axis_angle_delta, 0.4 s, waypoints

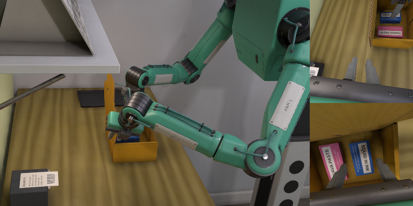R 536 -140 74, 12 0 -99, 1 -100 0, 69. L 629 135 184, 19 -59 -78, -97 0 -24, 20. Base. Camera 822 1290 862, -24 -87 -42, -97 22 9

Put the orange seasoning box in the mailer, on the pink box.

right position: -2.3 -5.7 4.8; rotation: -0.08 -0.33 -0.94 2.0; gripper: 8.1
left position: 0.0 0.1 0.0; rotation: 0.96 -0.26 0.08 0.1
